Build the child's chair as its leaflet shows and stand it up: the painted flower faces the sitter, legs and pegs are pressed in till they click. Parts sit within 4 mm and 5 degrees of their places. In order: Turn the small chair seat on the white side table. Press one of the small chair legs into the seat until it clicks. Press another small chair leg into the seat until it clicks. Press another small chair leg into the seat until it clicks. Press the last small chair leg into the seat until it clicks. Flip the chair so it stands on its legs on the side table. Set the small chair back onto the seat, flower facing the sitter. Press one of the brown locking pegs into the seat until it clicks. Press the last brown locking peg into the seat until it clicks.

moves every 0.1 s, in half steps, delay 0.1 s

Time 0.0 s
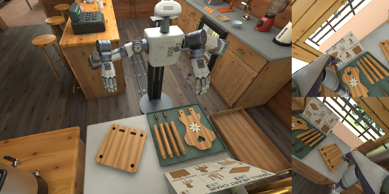C549 R449647405500600500522500403096t515488623i521606624m504606625r487607622l472604602e402655472 L559624377500600500477500597096t515512623i521394624m504394625r487393622l472396602e612611449

hold
R500496500 L500496500
R500482500e500482500 L500482500e500482500
R500464500e500464500 L500464500e500464500
R500446500e500446500 L500446500e500448500
R502438501e496436503 L499438502e497444501
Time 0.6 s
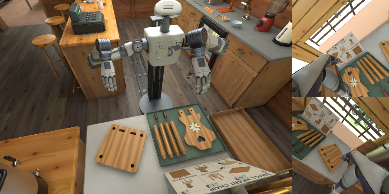C549 R449644405500600500522500403096t515488623i521606624m504606625r487607622l472604602e401651472 L559621377500600500477500597096t515512623i521394624m504394625r487393622l472396602e612608449

R500438500e496434503 L500440500e497444501
R500444500e499442502 L500444500e497446501
R500452500e500454500 L500452500e500452500
R500458500e501460498 L500456500e503454499
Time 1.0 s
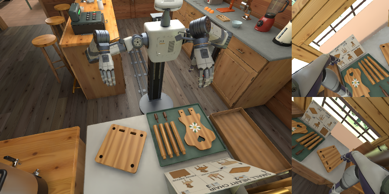C549 R449632405500600500523500403096t515488623i521606624m504606625r487607622l472604602e401639473 L559609377500600500477500597096t515512623i521394624m504394625r487393622l472396602e611598449

R500468500e504474497 L500468500e505462498
Le505478498
hold
hold
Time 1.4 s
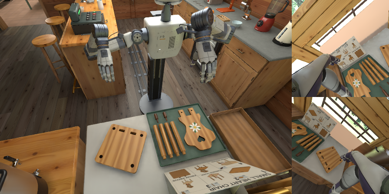C549 R449626405500600500522500403096t515488623i521606624m504606625r487607622l472604602e402634472 L559603377500600500477500597096t515512623i521394624m504394625r487393622l472396602e612591449

hold
hold
hold
B505500500
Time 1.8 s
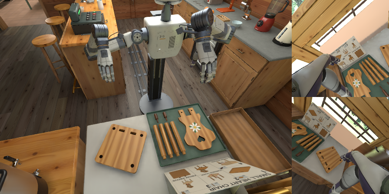C549 R449626405500600500523500403096t515488623i521606624m504606625r487607622l472604602e402634472 L559603377500600500477500597096t515512623i521394624m504394625r487393622l472396602e612591449

B516500500
B533500500
B547500500
B557500501
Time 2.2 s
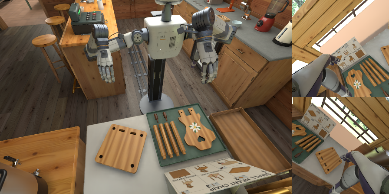C549 R450626401500600499522499403096t515488623i521606624m504606625r487607622l472604602e403634466 L560602373500600499477501597096t515512623i521394624m504394625r487393622l472396602e613591443

B559500501
B556500501
B547500500
B534500500
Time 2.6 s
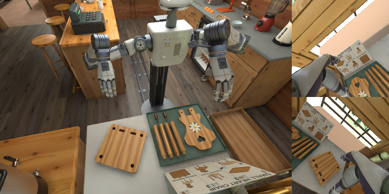C549 R456627375500600500523500403096t515488623i521606624m504606625r487607622l472604602e408634443 L566604347500600501477499597096t515512623i521394624m504394625r487393622l472396602e619591421

B517500500
hold
hold
hold
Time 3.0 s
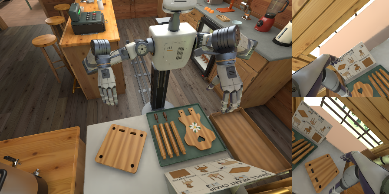C549 R458627366500600501523501403096t515488623i521606624m504606625r487607622l472604602e411634434 L568604338500600501477499597096t515512623i521394624m504394625r487393622l472396602e621591411

hold
hold
hold
hold
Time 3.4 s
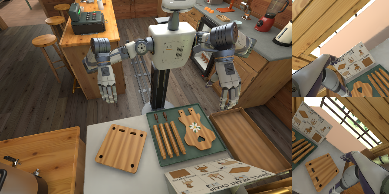C549 R458626367500600500523500403096t515488623i521606624m504606625r487607622l472604602e410634435 L568603340500600500477500597096t515512623i521394624m504394625r487393622l472396602e621591412

hold
hold
hold
hold
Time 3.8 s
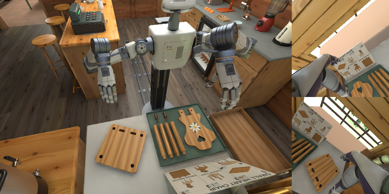C549 R458626368500600500523500403096t515488623i521606624m504606625r487607622l472604602e411634434 L568603340500600500477500597096t515512623i521394624m504394625r487393622l472396602e621591412

hold
Ri499500500m500490500r500497501
Ri497500500m500466493r500476499l501488505
Ri495500500m501445471r501442481l504457504
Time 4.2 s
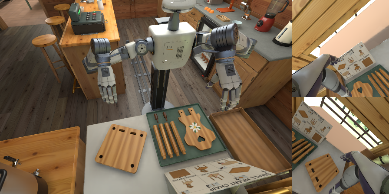C549 R458626367500600500523500403096t515488623i521606624m504605625r487606622l472604602e411634434 L568603340500600500477500597096t515512623i521394624m504394625r487393622l472396602e621591412

Ri495500500m502450457r502439455l507437481
Rm502472461r503460449l506449457
Rm501491479r502488463l503476457
Rm501498492l500498474
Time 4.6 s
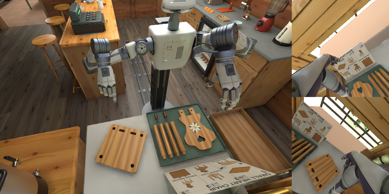C549 R458626367500600500523500403072t515488623i516605624m506546586r489541582l478541587e411634434 L568603340500600500477500597096t515512623i521394624m504394625r487393622l472396602e621591412

Rm500499494l500500493
Rr500500498l501500498
Rl501500498
R500504500500498500500t500507502i500490502r500501499
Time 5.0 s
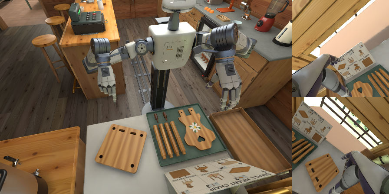C549 R458626367500600500523500403072t515488623i515605624m506543575r490540567l479538562e411634434 L568603340500600500477500597096t515512623i521394624m504394625r487393622l472396602e621591412

R504522497500490500500t500505502i500490503
R507544495500478500500t500520504i500475504m500500498r500501498l500500498
R511578492500462500500t500505500i500497500m500501500r499500500l500500499
R512602488500450500500t500502499
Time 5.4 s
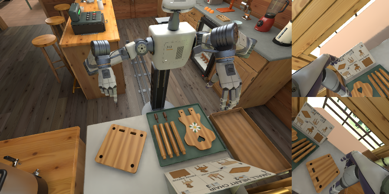C549 R458630367500600500529500404059t515495625i515593627m506543574r490540566l479539560e412639434 L568603340500600500477500597096t515512623i521394624m504394625r487393622l472396602e621591412

R513618486500444500500t500495498m500500501r500500501
R515622487500444500500t500498499
R514622489500446500500t500515502i501484501m500499499r500500499l500500499
R513624491500448500500t500502500i500498500m500499500r500499500l500500501
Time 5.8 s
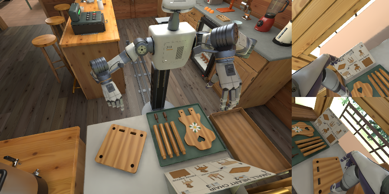C549 R461650365500600500558500419057t515497625i515595626m506544574r490540566l479539559e418657436 L568603340500600500477500597096t515512623i521394624m504394625r487393622l472396602e621591412

R512622490500450500500t500512501i500488501m500500498r500500498l500500499
R512624490500452500500t499493499i499510499m500500501r500500501l500500501
R512622490500454500500t500494499
R513622491500456500500
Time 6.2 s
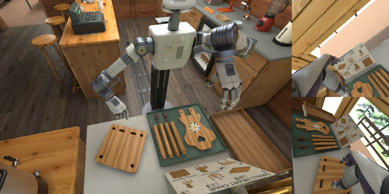C549 R463673363500600501582500442043t515506626i515586627m506543573r490540565l478539559e423667440 L568603340500600500477500597096t515512623i521394624m504394625r487393622l472396602e621591412

R513620491498460499500
R511616492498464499500
R507602495497472501500
R504588495499480502500
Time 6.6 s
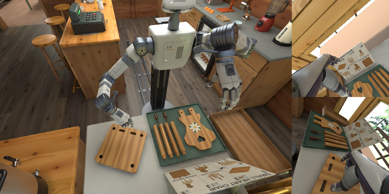C549 R466696361501600501594500466055t515499625i515595626m506543574r490540566l478539560e427672441 L568603340500600500477500597096t515512623i521394624m504394625r487393622l472396602e621591412

R503574499
R501564498500496500500
R500554500
R500542500
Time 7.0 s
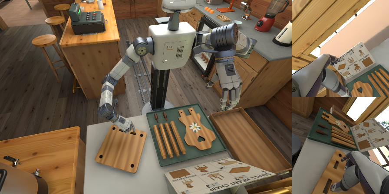C549 R466711361500600500597500474055t515499625i515595626m506543574r490540566l478539560e430676442 L568603340500600500477500597096t515512623i521394624m504394625r487393622l472396602e621591412

R500526500
R500510500
hold
hold
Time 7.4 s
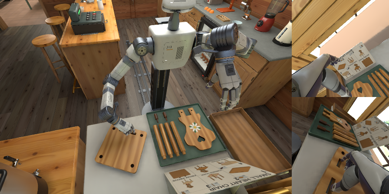C549 R466717361500600500597500475055t515499625i515595626m506543574r490540566l478539560e431677443 L568603340500600500477500597096t515512623i521394624m504394625r487393622l472396602e621591412

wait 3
R497508501
R496518503
R496524503
R497522501
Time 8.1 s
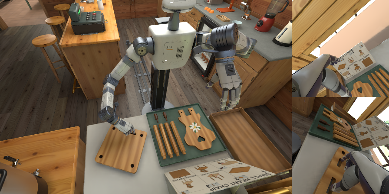C549 R466718361500600500597500475055t515499625i515595626m506543574r490540566l478539560e431678443 L568603340500600500477500597096t515512623i521394624m504394625r487393622l472396602e621591412

R498518499
R500516500
R500510500
R500506500
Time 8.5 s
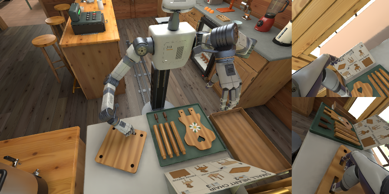C549 R466721361500600500597500474055t515499625i515595626m506543574r490540566l478539560e432679443 L568603340500600500477500597096t515512623i521394624m504394625r487393622l472396602e621591412

hold
hold
hold
R506498496500508500500e509510504
R512498493500520500500
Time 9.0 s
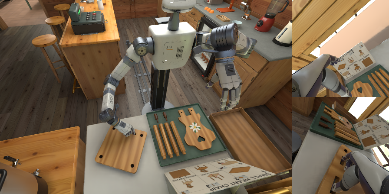C549 R466722361500600500597500475055t515499625i515595626m506543574r490540566l478539560e432679443 L568603340500600500477500597096t515512623i521394624m504394625r487393622l472396602e621591412

R523500489500534500500
R528500485500546500500t500504500i500497500m500500499r500500499l501500499
R532500480500552500500t502511501i499492501m500500497r500500497l501500498
R531500477500556500500t505516501i499487500l501500497
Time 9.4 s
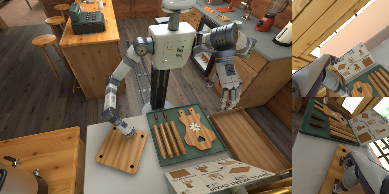C549 R469722359500600500591500458055t511498624i517593626m506543574r490540566l478539560e435682446 L568603340500600500477500597096t515512623i521394624m504394625r487393622l472396602e621591412

R528500474500558500500t507510501i498491500m500500497r500500497
R526502470500558500500t508502501i497499499m500500497r500500497l501501497
R525502468498558499500t509503500i497500499m500500497r500500497
R525502463497560501500i496501499m500500497r500500497l500500498
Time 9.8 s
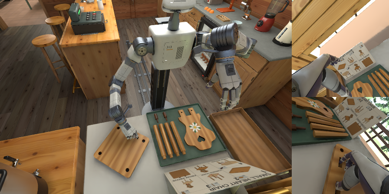C549 R474722355500600501572500430038t505509624i519582627m506543571r490540563l479539557e440686448 L568603340500600500477500597096t515512623i521394624m504394625r487393622l472396602e621591412

R523502462499560502500t510502500r500501498l500501498e559534493
R520500459500560500500t510503501i496500499m500501499r500501500l500501500e565534485
R515500456500560500500m500500501r500501501l500500501e568530480
R511500454500560500500m500500502r500500502l500499502e568526475
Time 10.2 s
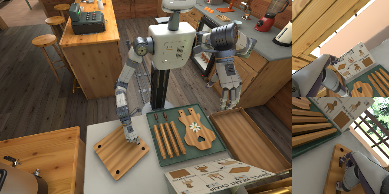C549 R479722348500600501543501410037t505511623i519582626m506543568r490541560l479540554e449692446 L568603340500600500477500597096t515512623i521394624m504394625r487393622l472396602e621591412

R507500454499558502500t510501501m500500503r500500502l500499502e568522471
R503500453499558502500r500500502
R499500453499558502500m500500502r500500502l501500502
R494500453500560500500i496502500
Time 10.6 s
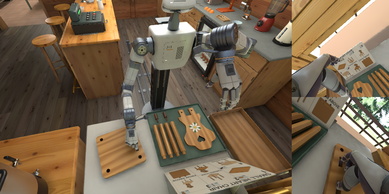C549 R480722339500600501510501400036t505511623i519581625m506544570r490541562l478539556e461696441 L568603340500600500477500597096t515512623i521394624m504394625r487393622l472396602e621591412

R490500453500560500500m500500501
R485500453499560502500t510500501m500500501r500500501
R483502454499558502500
R480502455499558502500
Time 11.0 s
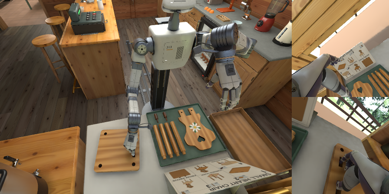C549 R479722330501600501474501403036t505512623i518581626m506544572r490541564l479539558e472696432 L568603340500600500477500597096t515512623i521394624m504394625r487393622l472396602e621591412

R475500456499560502500e526478446
R472500457499560502500e517472444
R467500459499560502500e517470442
R463502462500558500500m500500501
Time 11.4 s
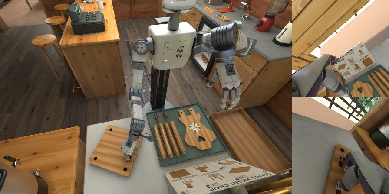C549 R475722322500600500443500418036t505511623i518581626m506543572r490541564l479539558e478693423 L568603340500600500477500597096t515512623i521394624m504394625r487393622l472396602e621591412

R461500465500560500500
R459502469500560500500
R458502473499560502500
R456500476499554502500
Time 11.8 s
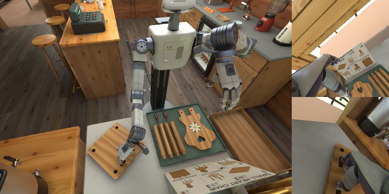C549 R468722315501600500418501443036t504511623i518581626m506543573r490541564l479539558e482686412 L568603340500600500477500597096t515512623i521394624m504394625r487393622l472396602e621591412

R468500484
R482500491500512500500
R495500497500500500500
hold
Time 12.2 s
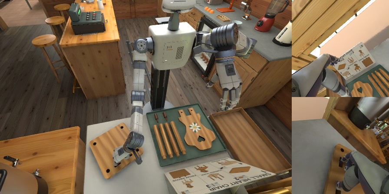C549 R462722312500600500408500462036t505511623i517580626m506543573r490541564l479539558e484681405 L568603340500600500477500597096t515512623i521394624m504394625r487393622l472396602e621591412

hold
hold
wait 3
R500488500
R500474500
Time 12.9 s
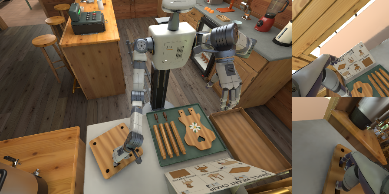C549 R462722312501600500408501461036t507511624i517581626m506543573r490541564l479539558e484681406 L568603340500600500477500597096t515512623i521394624m504394625r487393622l472396602e621591412

R500452500
R500438500t507501501i498500500
R499444502t505488501i499513500
R500460500t501489500i500511500m500500501r500500502l500500502
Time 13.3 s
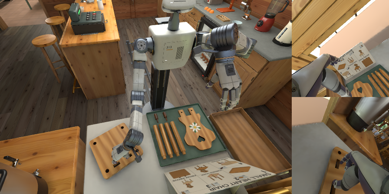C549 R462713312500600500408500461036t514512624i515582626m506543573r490541564l479539558e484680405 L568603340500600500477500597096t515512623i521394624m504394625r487393622l472396602e621591412

R500482500502500501500t500488500i500511500
hold
R500500500
hold
hold
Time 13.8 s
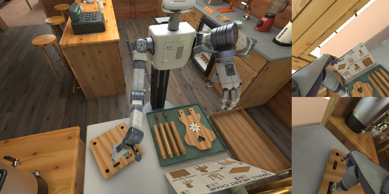C549 R462710312500600500408500461056t515498625i515595626m506543574r490541566l479539560e484679404 L568603340500600500477500597096t515512623i521394624m504394625r487393622l472396602e621591412

Ri501501500m500500501
Rt500498500i502503500m499501512
Rt500494499i505507499m499514535
Rt500491499i507509499m499537547
Rt501492499i507507499m501558538
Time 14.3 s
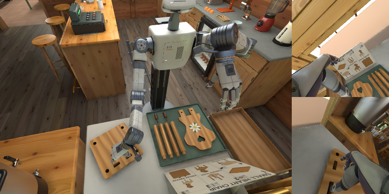C549 R461710312500600500408500462064t515494624i518600625m505548598r490541566l479539560e484679404 L568603340500600500477500597096t515512623i521394624m504394625r487393622l472396602e621591412

Ri504504499m501544519
Rm501528503
Rm501512499
hold
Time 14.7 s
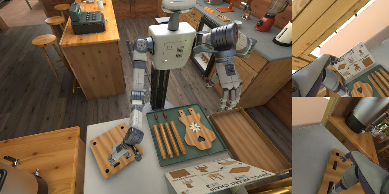C549 R461710312500600500408500462096t515488623i523603625m506601626r490541566l479539560e484679404 L568603340500600500477500597096t515512623i521394624m504394625r487393622l472396602e621591412

R505498503500494500500t500511501i500490500m500490499
R516496508502484501500t500516501m500489499
R532494516502470501500t499515501i500491500m500489500
R549492522504456502500t499512500i501491499m500488500
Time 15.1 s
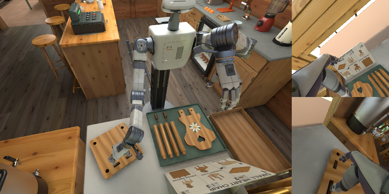C549 R463709313500600501410500456079t516500624i523593626m506595625r490541566l479539560e483680405 L568603340500600500477500597096t515512623i521394624m504394625r487393622l472396602e621591412

R560490527505446503500t500513500i501489500m500488500
R564490529505442503500t500513500i500489500m500488500
R564490529505440503500t500511500i500488500m500488500
R564492529505440503500t500499500i500499500m500499500e481522535
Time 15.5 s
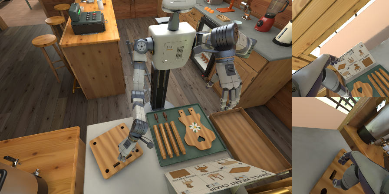C549 R474707318497600503430500429052t515515625i524581626m506582625r490541566l479539560e483686411 L568603340500600500477500597096t515512623i521394624m504394625r487393622l472396602e621591412

R566492530505440503500t501510498i499494499m500494499r500500498l500500499
R565492532505440503500t500502500i500495500m500495500r499500500
R566492530505440503500t500503500i500495500m500495500
R566492530505440503500t500500501i500499500m500499500r500500501
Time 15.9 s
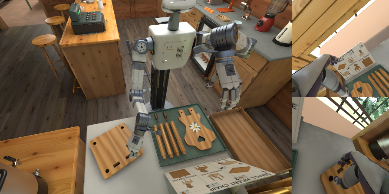C549 R486706324493600505463502407038t515521624i523574625m506574625r490540565l479539559e480690418 L568603340500600500477500597096t515512623i521394624m504394625r487393622l472396602e621591412

R566496530507440504500t501520495i499491498m500492497r500500498l500500499
R563496531507440504500t500501500i500499500m500499500r501500500l500500501
R565496532505440503500t501511498i500493499m500494499r500500499l500500499
R565496532506442501500t499490502i501504501m500503502r500500501l500500501
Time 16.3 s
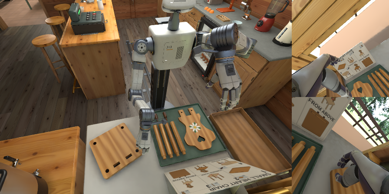C549 R498705330488599505501505400026t515529623i523569625m506570624r490540565l478539559e477691421 L568603340500600500477500597096t515512623i521394624m504394625r487393622l472396602e621591412

R566496530506440501500
R564498529507440504500
R564498529505440503500
R565498532505440503500
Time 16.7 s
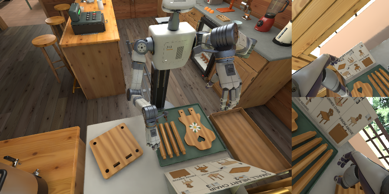C549 R510704335484599504538509408035t515522624i524572625m506572625r490540566l478539560e475691421 L568603340500600500477500597096t515512623i521394624m504394625r487393622l472396602e621591412

R565498532506442501500
R565500532506440501500
R566502530505440503500
R564502529505440503500
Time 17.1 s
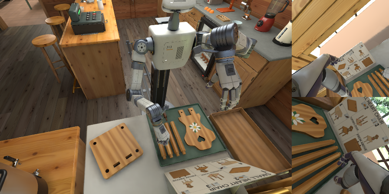C549 R522704341482598501570513430036t515522624i524572625m506572625r490540566l478539560e475690419 L568603340500600500477500597096t515512623i521394624m504394625r487393622l472396602e621591412

R565502532507442504500
R565502532507442504500
R565502532505440503500
R565504532506440501500
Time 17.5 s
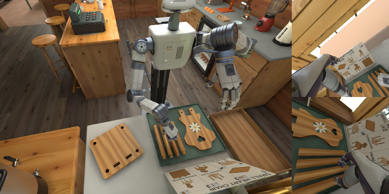C549 R534704347480598497591517462036t515522624i524572625m506572625r490540566l478539560e477687415 L568603340500600500477500597096t515512623i521394624m504394625r487393622l472396602e621591412

R563506531506440501500
R563506531505442503500
R561512530505442503500
R557522528505448503500e522478473
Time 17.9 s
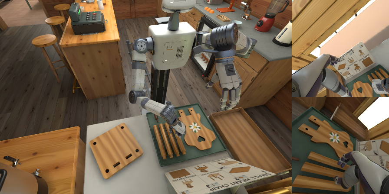C549 R546705353480598492598520499036t515521624i524572625m506572625r490540566l478539560e482684410 L568603340500600500477500597096t515512623i521394624m504394625r487393622l472396602e621591412

R543534521505460503500e511484481
R523542511504478502500
R509538504
R502522501501498498500
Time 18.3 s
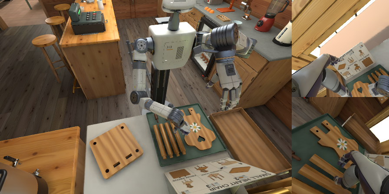C549 R553712356480598491595521522036t515521624i524572625m506572625r490540566l478539560e486682406 L568603340500600500477500597096t515512623i521394624m504394625r487393622l472396602e621591412

hold
hold
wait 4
R498516499
R496532498498502499500
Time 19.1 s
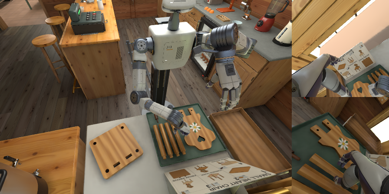C549 R553714356481598491595520523036t515521624i524572625m506572625r490540566l478539560e486682407 L568603340500600500477500597096t515512623i521394624m504394625r487393622l472396602e621591412

R497538501
R502530501
R510518503
R516508503
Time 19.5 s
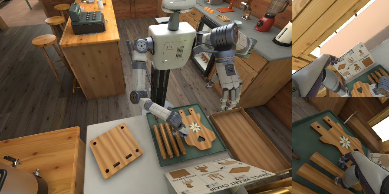C549 R553719356481598490595520522036t515521624i524572625m506572625r490540566l478539560e485684409 L568603340500600500477500597096t515512623i521394624m504394625r487393622l472396602e621591412

R513504502
R502508501
R494510499t501501500
R492510498
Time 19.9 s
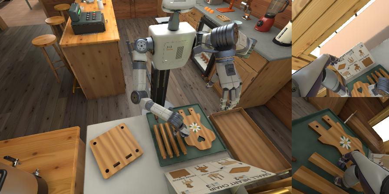C549 R555720356481598490595520522037t515520624i524572625m506572625r490540566l478539560e486684409 L568603340500600500477500597096t515512623i521394624m504394625r487393622l472396602e621591412

R496506498
hold
hold
hold
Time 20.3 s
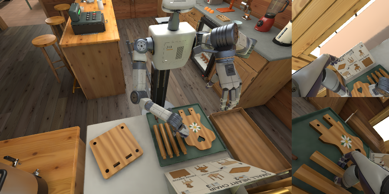C549 R554722356482598490595520522036t515521624i524572625m506572625r490540566l478539560e486684410 L568603340500600500477500597096t515512623i521394624m504394625r487393622l472396602e621591412

Rt500506500i498498500m498501500
Ri499498500m498497500
Rt500508500i499495499m499495498
Rt500508499i500495499m499495498
Rt499510498i499495499m499495498
